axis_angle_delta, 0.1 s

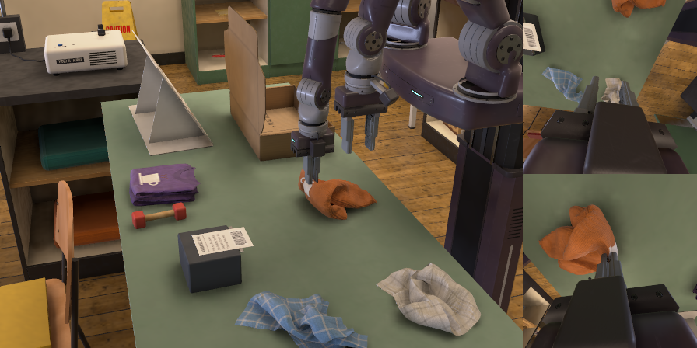R 374 -4 81, 0 -1 -100, 100 0 0, 5. L 354 209 264, 0 0 -100, -100 0 0, 40. Base. Camera 861 1288 815, -24 -85 -47, -96 27 -1

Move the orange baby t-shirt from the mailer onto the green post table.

right position: 2.0 0.0 -1.7; rotation: 0.28 -0.96 0.00 0.3; gripper: 0.3
left position: 0.0 0.0 0.0; rotation: 0.07 1.00 -0.05 0.1
